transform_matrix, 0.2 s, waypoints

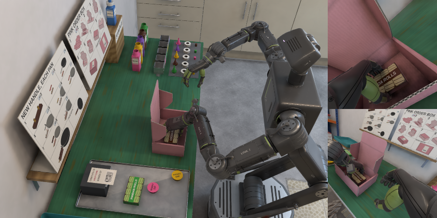R 437 -213 979, 10 40 -91, 93 30 23, 48, tips 15 15 124, 21 78 125, 4 79 125, -13 79 121, -28 81 109. L 519 0 826, 6 0 -100, -100 5 -6, 65, tips 15 -7 125, 21 -87 126, 4 -88 125, -13 -88 121, -28 -83 109. Base. Camera 452 1118 2160, 7 -69 -72, -99 -12 2
right matrix: -0.363 0.926 0.101 0.437 0.868 0.297 0.399 -0.213 0.339 0.232 -0.912 0.979; gripper: 0.048; thumb: 0.015 0.015 0.124; index: 0.021 0.078 0.125; middle: 0.004 0.079 0.125; ring: -0.013 0.079 0.121; little: -0.028 0.081 0.109
left matrix: -0.046 -0.997 0.060 0.519 -0.999 0.046 -0.004 0.000 0.001 -0.060 -0.998 0.826; gripper: 0.065; thumb: 0.015 -0.007 0.125; index: 0.021 -0.087 0.126; middle: 0.004 -0.088 0.125; ring: -0.013 -0.088 0.121; little: -0.028 -0.083 0.109
base: 0.000 0.000 0.000

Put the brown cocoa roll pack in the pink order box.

right matrix: -0.363 0.926 0.102 0.437 0.868 0.297 0.398 -0.212 0.338 0.233 -0.912 0.979; thumb: 0.015 0.016 0.125; little: -0.028 0.080 0.109
left matrix: -0.046 -0.997 0.060 0.519 -0.999 0.046 -0.003 0.002 0.000 -0.060 -0.998 0.825; gripper: 0.050; thumb: 0.015 -0.021 0.124; index: 0.021 -0.079 0.125; middle: 0.004 -0.084 0.125; ring: -0.012 -0.086 0.121
